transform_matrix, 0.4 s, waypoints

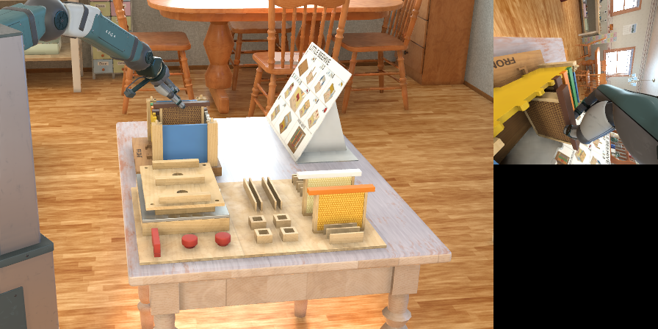R 330 -785 182, -31 -57 -76, 87 -50 2, 6, tips 16 33 124, 16 63 125, 7 45 63. Base. Camera -1305 423 804, 69 -62 -37, -66 -75 2
matrix: 0.391 0.868 -0.306 0.330 0.656 -0.496 -0.569 -0.785 -0.646 0.022 -0.763 0.182; gripper: 0.006; thumb: 0.016 0.033 0.124; index: 0.016 0.063 0.125; middle: 0.007 0.045 0.063
base: 0.000 0.000 0.000

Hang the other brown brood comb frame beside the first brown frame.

matrix: 0.391 0.868 -0.307 0.332 0.653 -0.496 -0.572 -0.786 -0.648 0.023 -0.761 0.164; gripper: 0.000; thumb: 0.016 0.045 0.121; index: 0.017 0.052 0.122
